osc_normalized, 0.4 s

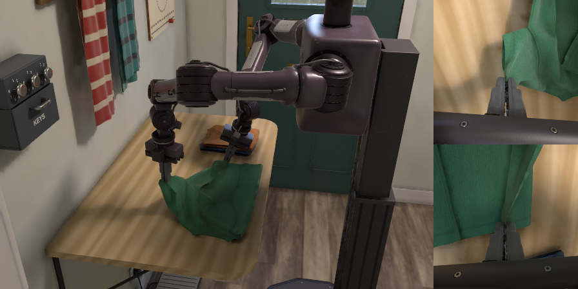R 374 -196 36, 34 -1 -94, 94 0 34, 2. L 522 91 113, 0 0 -100, -95 30 0, 2. Base. Camera 146 1223 861, 16 -87 -47, -98 -18 0

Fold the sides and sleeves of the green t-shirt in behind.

[0.000, 0.000, 0.000, 0.000, 0.000, 0.000, 0.97, -0.120, 0.010, 0.074, -0.010, -0.061, 0.091, 0.96, 0.000, 0.000, 0.000]
